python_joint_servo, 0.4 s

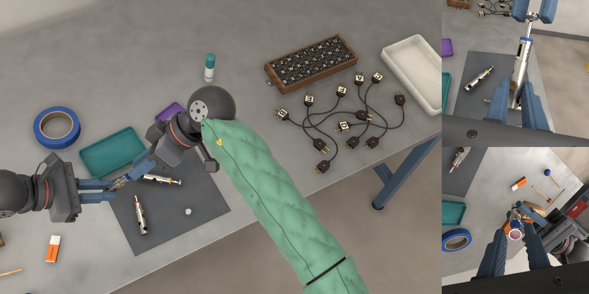R joints 93 31 -83 78 -50 84 -37, 860 -24 246, -33 59 -74, -92 -4 39, 23. L joints 86 48 -88 111 81 -27 6, 826 33 180, 45 -77 -45, -87 -50 0, 16. Torso joints 612. Camera 381 -214 1227, 50 4 -86, 21 -97 8
right.servo_j([1.617, 0.532, -1.457, 1.356, -0.865, 1.468, -0.646])
right.gripper.move(0.023)
left.servo_j([1.499, 0.837, -1.536, 1.932, 1.415, -0.467, 0.107])
left.gripper.move(0.016)
torso.move(0.612)

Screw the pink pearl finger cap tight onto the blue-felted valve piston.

right.servo_j([1.528, 0.519, -1.304, 1.359, -0.970, 1.534, -1.511])
left.servo_j([1.500, 0.837, -1.535, 1.932, 1.417, -0.468, 0.107])
left.gripper.move(0.000)
torso.move(0.611)
